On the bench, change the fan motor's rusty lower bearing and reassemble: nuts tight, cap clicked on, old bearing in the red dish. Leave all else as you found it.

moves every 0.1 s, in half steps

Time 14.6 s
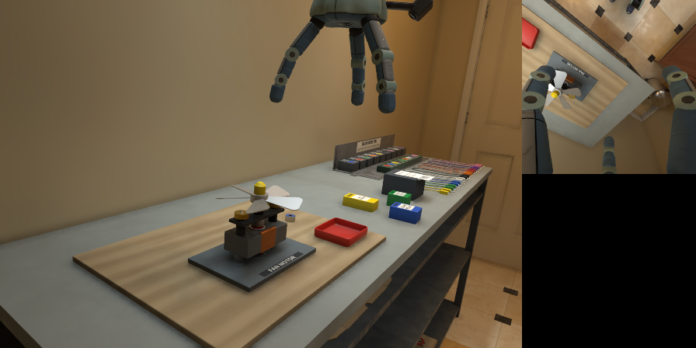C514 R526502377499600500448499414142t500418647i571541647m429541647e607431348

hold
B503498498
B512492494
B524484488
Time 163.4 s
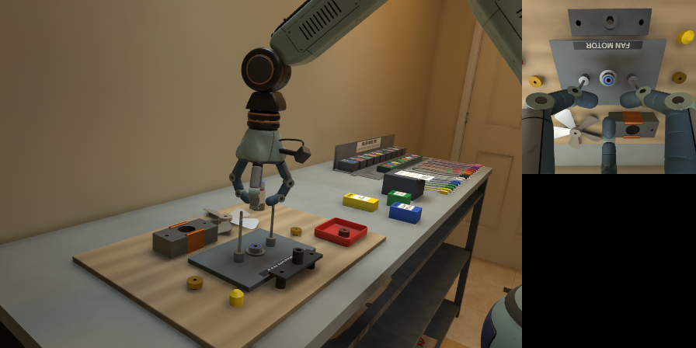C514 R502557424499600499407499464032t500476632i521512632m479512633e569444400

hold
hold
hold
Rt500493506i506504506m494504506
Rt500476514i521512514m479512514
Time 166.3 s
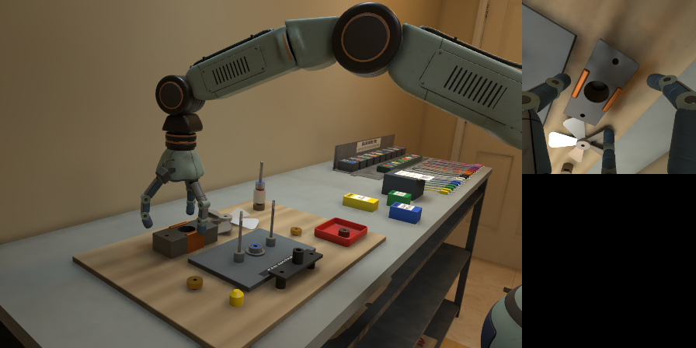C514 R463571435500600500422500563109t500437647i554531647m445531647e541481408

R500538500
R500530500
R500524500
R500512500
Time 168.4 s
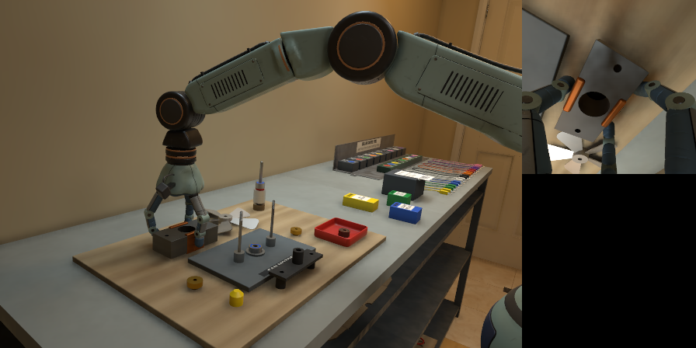C514 R463577435500600500422499563078t500443647i536521646m463521646e540484408

Ri496498500m504498500
Ri496497500m504498500
Ri496497500m504498500
Ri496497500m504498500
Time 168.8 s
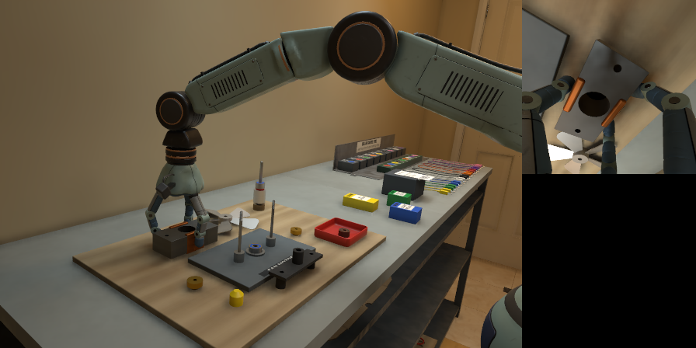C514 R463577435500600500422499563072t500443647i531518646m467519647e540484408

Ri496498500m504498500
Ri496498500m504498500
Ri496498500m504498500
Ri496497500m504498500
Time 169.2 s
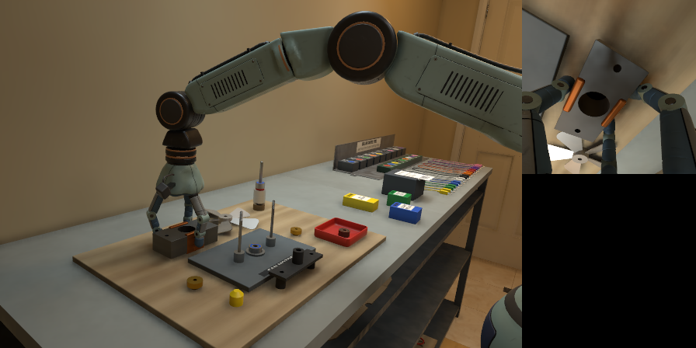C514 R463577435500600501422499563065t500443647i527516647m472517647e540484408

Ri496497500m504497500
Ri496497500m501499500
Ri495497500m499500500
Rt500519499i481488491m519488492
Rt500537492i464478475m537478476
Rt500549484i455472458m546472460
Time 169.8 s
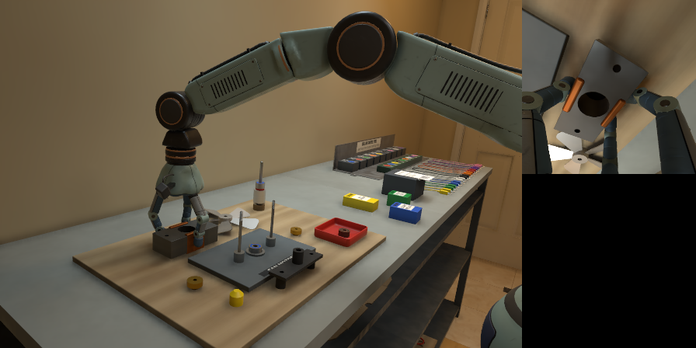C514 R463578435500600500422499563050t500446647i515515644m483515644e540484408

R499498502t500549483i467472467m534473468
R496496504t500553480i479471477m521471478
R496492504t500550482i481470478
R496484503m519470478
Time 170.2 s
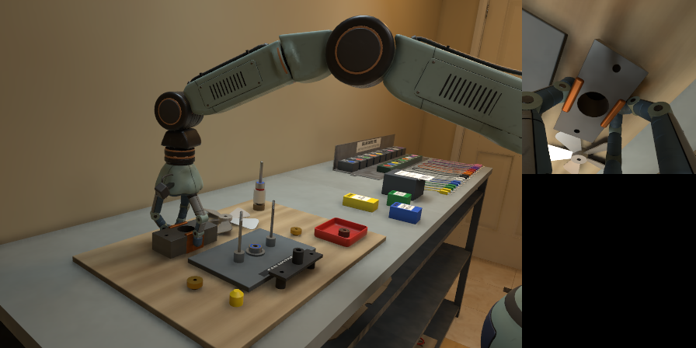C514 R462578436500600500422500563041t500446646i505515640m494515640e539486409

R500468500i482469477
R501454498
R503460499i483468477m518469477
R503472499i484468478m517469478
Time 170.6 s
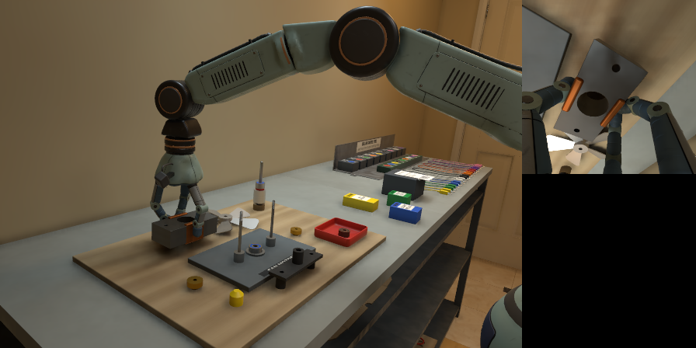C514 R462572436499600501422499563041t500446646i505514640m494514641e541482408

R500484500i485467478m516468478
R500488500498500499500i486467479m515468479
hold
R503488499i488467480m514468480
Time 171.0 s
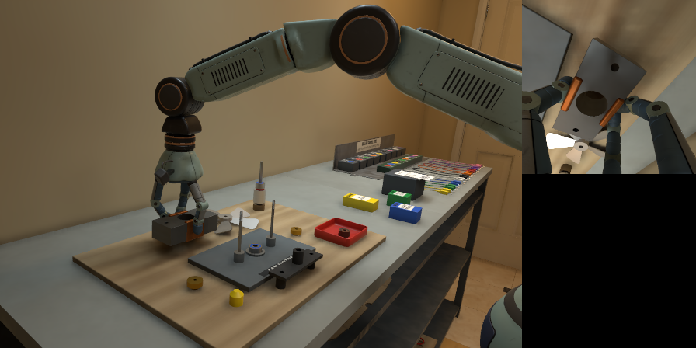C514 R462571436499600500422499563040t500444646i505513641m494512641e541482408

R508466497
R518442496499500497500t500552482i489467481m512468480
R536428491
R551428488497500496500
